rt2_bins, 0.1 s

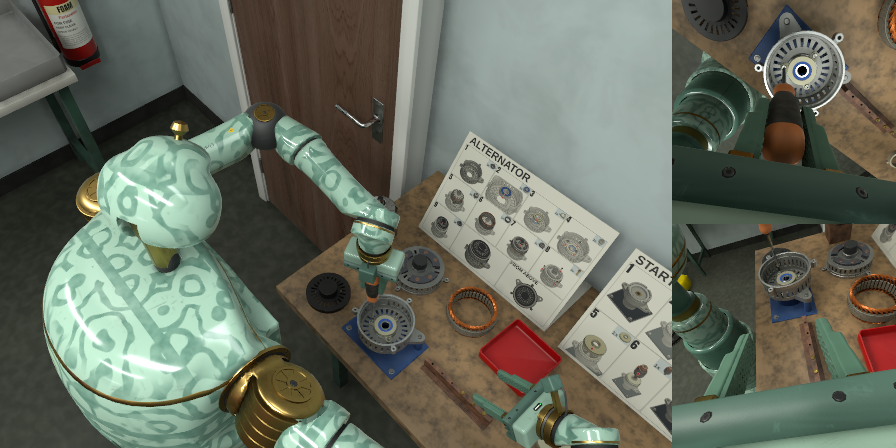R 396 -376 223, -1 88 -48, 100 1 -1, 60. L 380 -67 231, 0 0 -100, 45 -89 0, 29. Base. Camera -71 -521 1283, 38 47 -80, 76 -65 -3

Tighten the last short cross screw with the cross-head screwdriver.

0 128 128 128 128 128 128 117 128 128 128 127 128 167 255 128 128 128
